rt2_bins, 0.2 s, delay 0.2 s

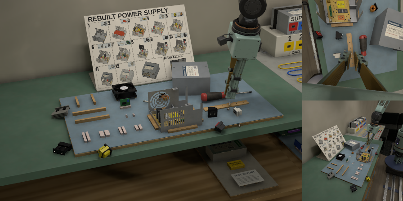R 709 365 71, 19 1 -98, 76 -63 14, 14. Base. Camera -223 1558 816, 67 -59 -46, -67 -74 -3

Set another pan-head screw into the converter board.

0 128 128 128 133 125 137 235 128 128 128
